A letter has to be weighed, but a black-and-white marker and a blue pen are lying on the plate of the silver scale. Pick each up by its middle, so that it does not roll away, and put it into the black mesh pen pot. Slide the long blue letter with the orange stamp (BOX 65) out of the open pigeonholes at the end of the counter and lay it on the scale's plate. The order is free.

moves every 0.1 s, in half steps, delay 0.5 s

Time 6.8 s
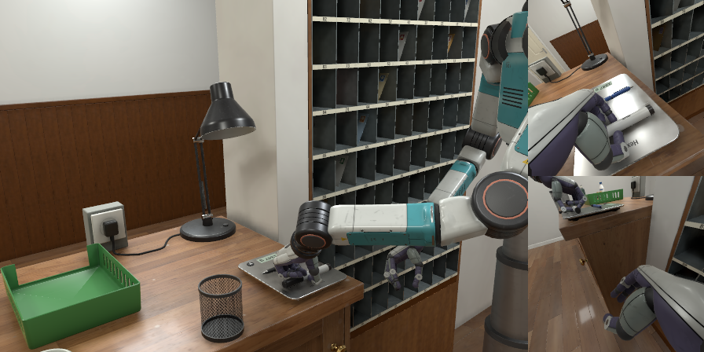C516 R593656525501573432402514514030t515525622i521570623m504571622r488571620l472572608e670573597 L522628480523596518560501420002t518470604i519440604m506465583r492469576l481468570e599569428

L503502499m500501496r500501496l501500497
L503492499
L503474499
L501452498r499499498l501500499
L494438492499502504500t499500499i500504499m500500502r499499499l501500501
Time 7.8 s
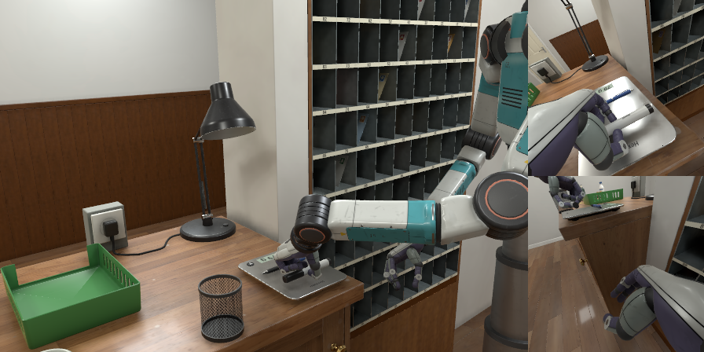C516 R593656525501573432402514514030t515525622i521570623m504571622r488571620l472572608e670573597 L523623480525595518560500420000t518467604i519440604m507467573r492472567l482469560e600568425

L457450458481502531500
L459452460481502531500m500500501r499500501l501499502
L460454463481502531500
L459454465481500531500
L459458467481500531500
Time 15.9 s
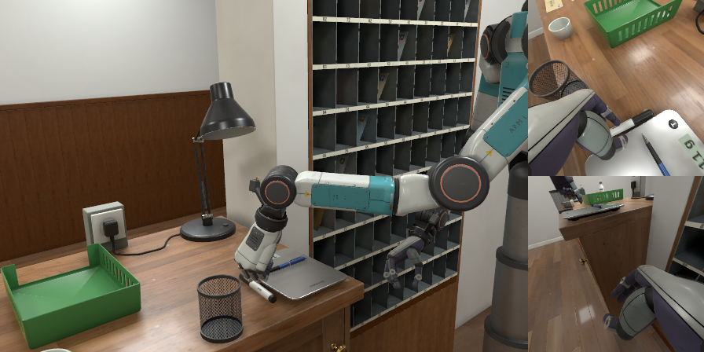C516 R593656525501573432402514514030t515525622i521570623m504571622r488571620l472572608e670573597 L496619474520584551574453549004t515469622i516436622m506464587r491469579l482468571e587564445

L498512499497500501500
L495526496
L497526497499500502500
L499520497499500504500
L501518498
L500516500t500497500i500502500
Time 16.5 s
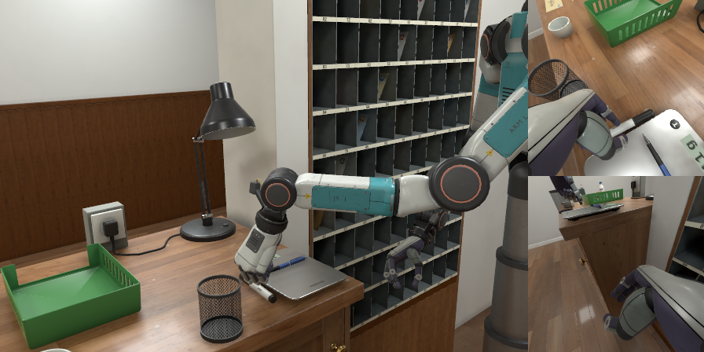C516 R593656525501573432402514514030t515525622i521570623m504571622r488571620l472572608e670573597 L496620474520584550574454549004t515469622i516436622m506464587r491469579l482468571e587564445

L500512500t500494500i501505499
L502512501
Lt500492499i500504499
Lt500491499i499497501
Li499495501
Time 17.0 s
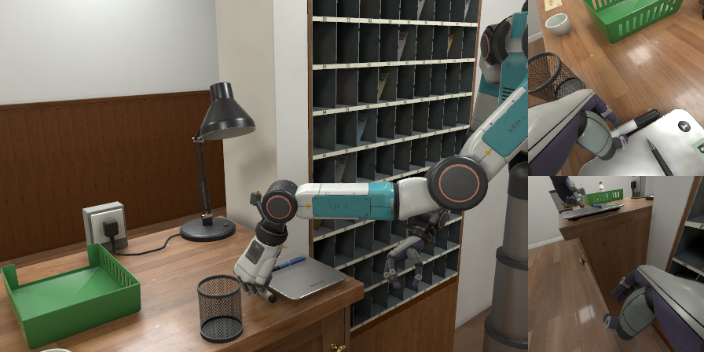C516 R593656525501573432402514514030t515525622i521570623m504571622r488571620l472572608e670573597 L495626473518585549575456549005t515470622i516436622m506464587r491469579l482468571e587564447

Lt500490499i499496501
L504514501t500489498i500502500
Lt500488498i500504499
Lt500487497i500505499
Li500504499
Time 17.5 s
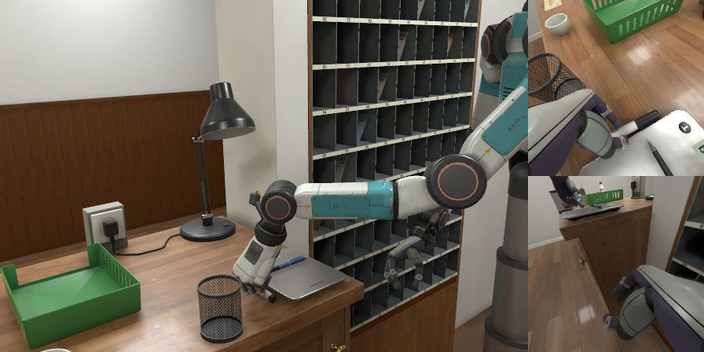C516 R593656525501573432402514514030t515525622i521570623m504571622r488571620l472572608e670573597 L495626473518585550575455549004t515471624i516439622m506464587r491469579l482468571e586564447

Li500501500
L504516501498500499500i500502500
Lt500487498
L504514501t501493497i500499500
L504500501497500501500t501497497i499495501
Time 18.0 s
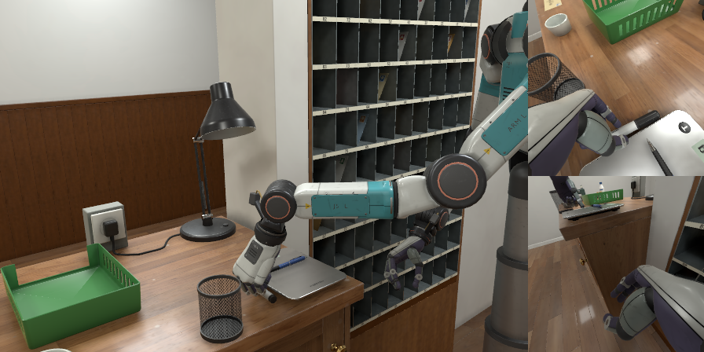C516 R593656525501573432402514514030t515525622i521570623m504571622r488571620l472572608e670573597 L495625473518585550575455549002t515470625i516441622m506464587r491469579l482468571e586563447

L504482501497500503500t501500496i499491502
L500476500492500510500t500506496i499489501
L502484501487500519500t500508499i499491501
L503494503483500526500t500507501
L500494506481500530500
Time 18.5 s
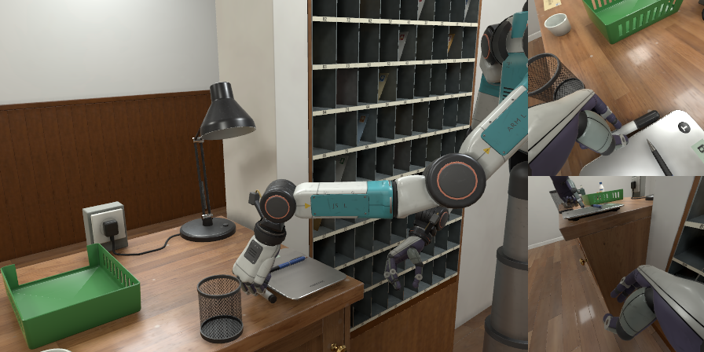C516 R593656525501573432402514514030t515525622i521570623m504571622r488571620l472572608e670573597 L495625473519585550575455549001t515469624i516443621m506464587r491469579l482468571e586563447

L500496506481500530500
L502496505482500528500
L501496504482500528500
L500496506481500530500
L500498506482500528500
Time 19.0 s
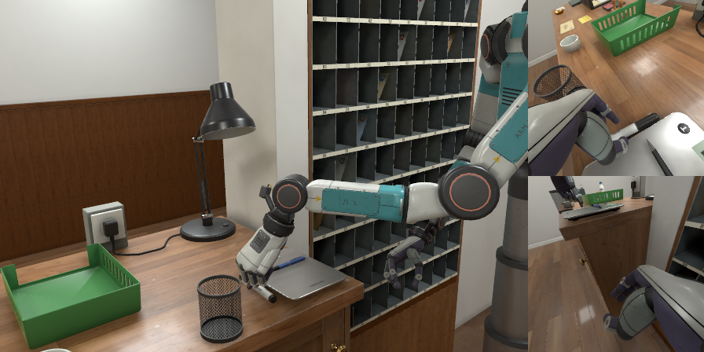C516 R593656525501573432402514514030t515525622i521570623m504571622r488571620l472572608e670573597 L495622473505592540580473553013t515474621i515430623m506464587r491469579l482468571e592568445

L502500505483500524500
L501498503487500519500
L501500503491500514500
L500498500495500509500
hold
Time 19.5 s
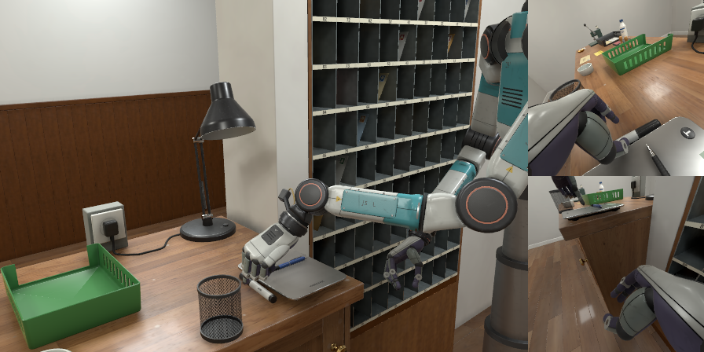C516 R593656525501573432402514514030t515525622i521570623m504571622r488571620l472572608e670573597 L494621474479595523584505555014t515475622i515430623m506464587r491469579l482468571e601574445

hold
L497506497
L493512495
L492510497
L491508495
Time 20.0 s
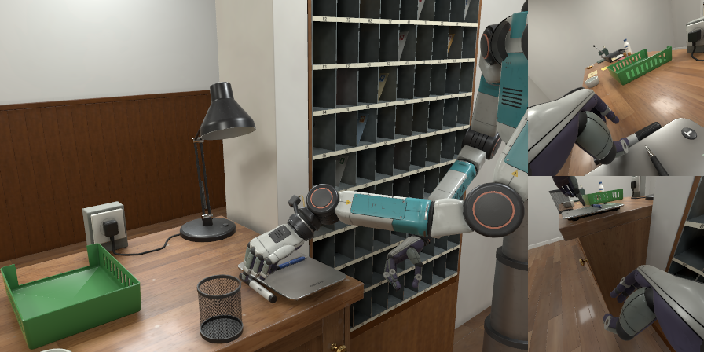C516 R593656525501573432402514514030t515525622i521570623m504571622r488571620l472572608e670573597 L493621475466593515582521554014t515475622i515430623m506464587r491469579l482468571e605577446

L490504492
L488500492
L488498492
L489500490
L491500490
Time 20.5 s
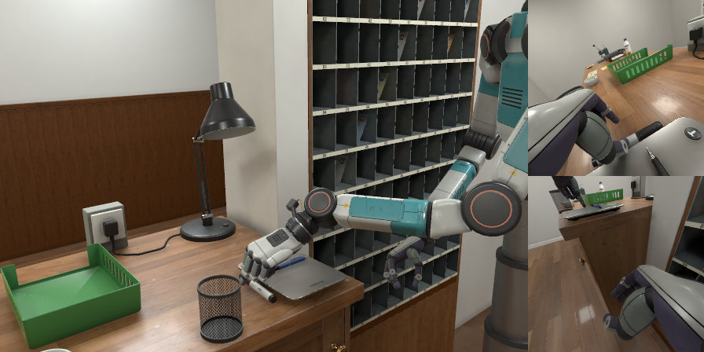C516 R593656525501573432402514514030t515525622i521570623m504571622r488571620l472572608e670573597 L492623474467593515582521554014t515475622i515430623m506464587r491469579l482468571e604577446

L490500492
L491500495
L495498496
L497498497
L497500497503500499500
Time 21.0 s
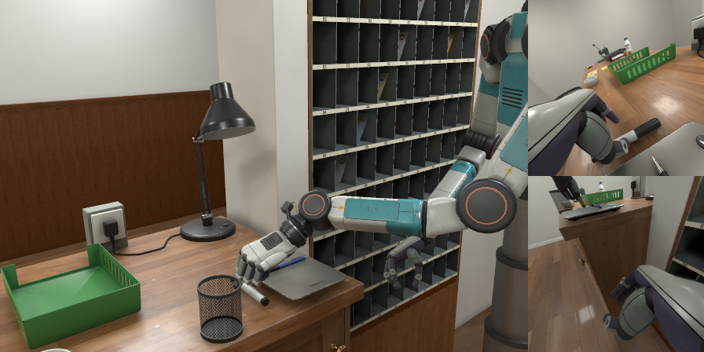C516 R593656525501573432402514514030t515525622i521570623m504571622r488571620l472572608e670573597 L489624471467593515582521554014t515475622i515430623m506464587r491469579l482468571e602575446

L499502497505500493500
L501502498509500486500
L502502501513500481500
L501500503514500479500
L502500501510500482500
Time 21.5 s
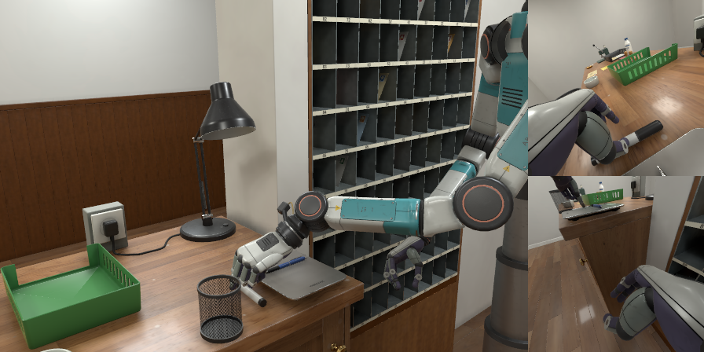C516 R593656525501573432402514514030t515525622i521570623m504571622r488571620l472572608e670573597 L487623470467593515582521554014t515476622i515430623m506464587r491469579l482468571e600574446

L500500500508500488500
L502500501505500493500
hold
hold
hold
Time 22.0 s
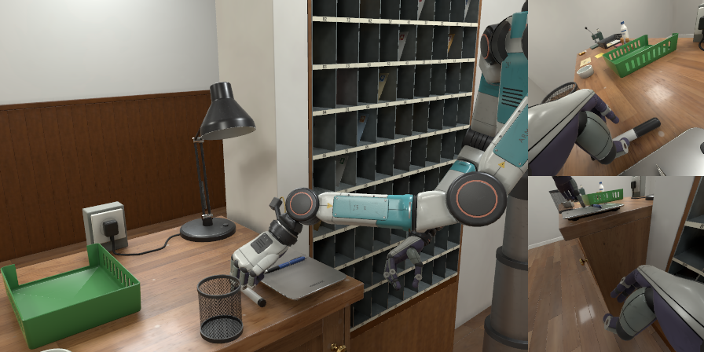C516 R593656525501573432402514514030t515525622i521570623m504571622r488571620l472572608e670573597 L487624471480595524584503555014t515475622i515430623m506464587r491469579l482468571e596572446

hold
L504502506t500497500i500503500
L507506509t500496499i501506499m500500499r500500499l501500500
L507508509t500491498i501511498m500501496r501501497l501500498
L504510506500502500500t500499500i500501500m500500499r500500499l500499500
L504514501t500497500i500502500m500500499r500500499l501500500
L503514499t501495498i501505499m500501497r500501496l501500497
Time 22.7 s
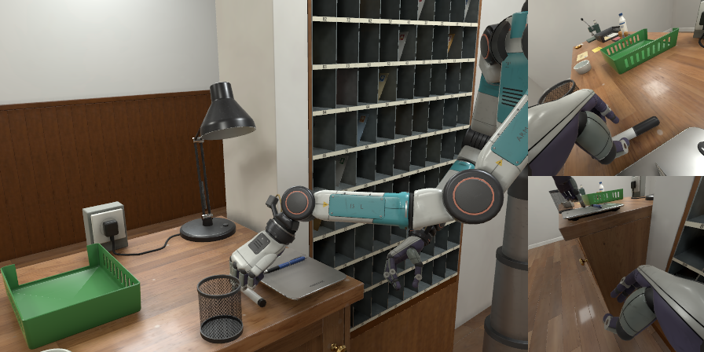C516 R593656525501573432402514514030t515525622i521570623m504571622r488571620l472572608e670573597 L488624471485595527584498555014t515475622i515430623m506464587r491469579l482468571e595571446

Lt500502501i500497501m500500502r500500501l501500501
Lr500500501
Lt499502501i499496501m500499503r500499502
Lt500494499i500505499m500500499r500500498l501500500
Lt501488497i501511498m500502496r500501496l501501497
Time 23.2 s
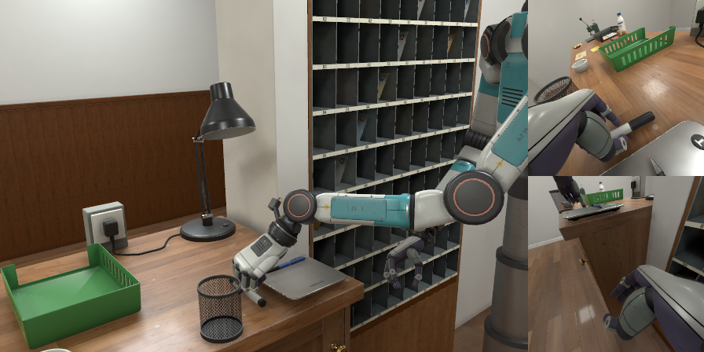C516 R593656525501573432402514514030t515525622i521570623m504571622r488571620l472572608e670573597 L489627472485595527584498554006t515470621i515436622m506464585r491469578l482468570e596571447

Lt501489497i502511498m500502496l502501496
Lm500502496r500501496l502501496
Lt500491498i501510498m500502496r500501496l502501496
Lt501490497m500502496r500501496l501501496
Lt501489497m500501496r500501496l501501496
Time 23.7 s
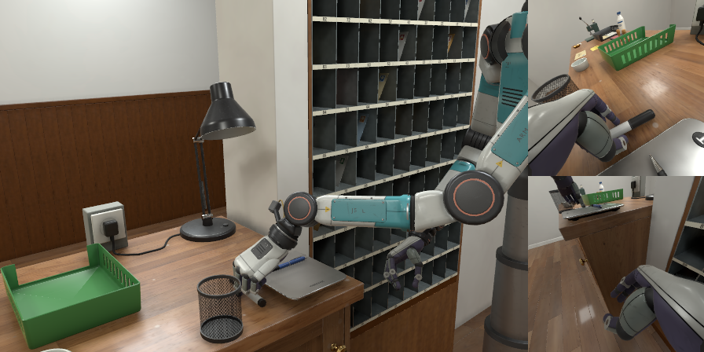C516 R593656525501573432402514514030t515525622i521570623m504571622r488571620l472572608e670573597 L489628472485595527584498554006t515470622i515435623m506464587r491469578l482468570e596571447

Lm501501496r500501496
Lm501501496r500501496l500500498
Lm500501496r500501496l500499498
L500498500m500501496r500501496
L500488500e499498491
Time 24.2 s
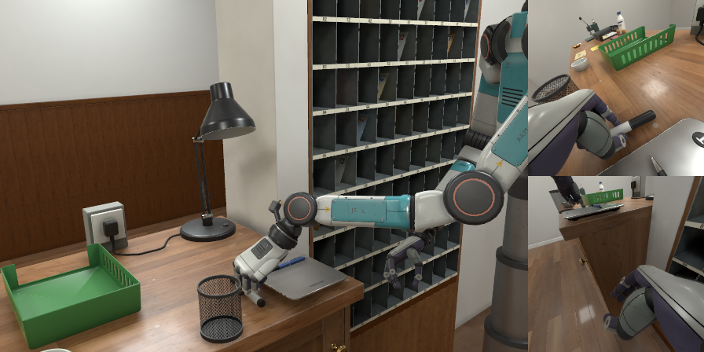C516 R593656525501573432402514514030t515525622i521570623m504571622r488571620l472572608e670573597 L489628472485595527584498554000t515467622i516440622m506467580r492470573l484470563e596571447

L500476500i501508498m500500497r500500496l500499498e500498487
L500458500e500498487
L502444501
L504432506492506499500m500499498r500499498
L509428510482510498500
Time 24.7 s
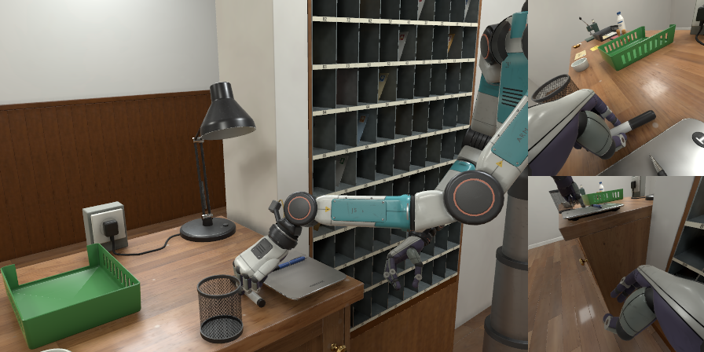C516 R593656525501573432402514514030t515525622i521570623m504571622r488571620l472572608e670573597 L489628472485595527584498554000t515467622i516440622m507469574r492472568l483470559e596571447

L509436511473514497500
L507450509470518496500
L502456501468520495500
L498458493468520495500
L493456485468518495500
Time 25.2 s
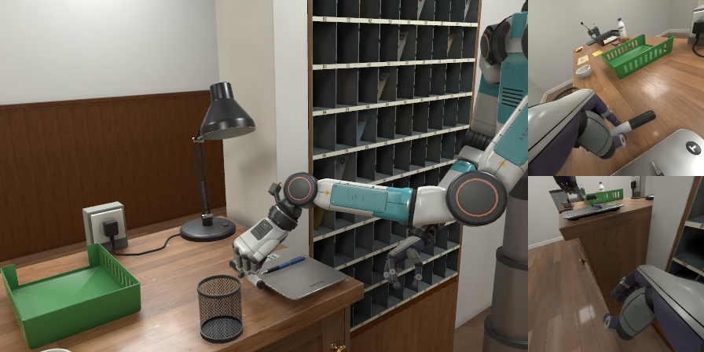C516 R593656525501573432402514514030t515525622i521570623m504571622r488571620l472572608e670573597 L489618473485595526584499554000t515467622i516440622m507468572r492472565l483469557e595571444

L491456476468518495500
L487458470468518495500
L483460464468518495500t502488496r500500498
L480462459468516495500
L480464455468516495500
